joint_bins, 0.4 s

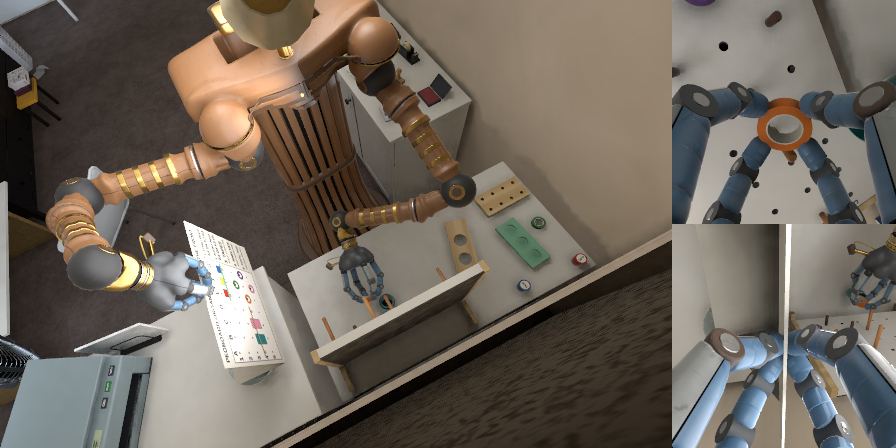R joints 96 104 -60 111 127 -105 -14, 440 -496 1351, 1 21 -98, 75 65 15, 3, tips 0 -10 178, 12 0 178, 1 12 179, -11 0 178. L joints 9 70 -123 120 -8 -104 134, 578 -129 924, 92 -17 -35, -39 -29 -87, 44, tips 0 32 179, 32 0 179, 0 -32 179, -33 0 179. Torso joints 355. Base. Camera 854 -187 2141, -43 7 -90, 48 86 -17

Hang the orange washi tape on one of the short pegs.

128 128 128 128 128 128 128 0 128 128 128 128 128 128 128 128 128 128 128 128 112 92 139 68 61 114 128 39 128 128 128 128 128 128 128 128 128 128 128 128 128 128 128 128
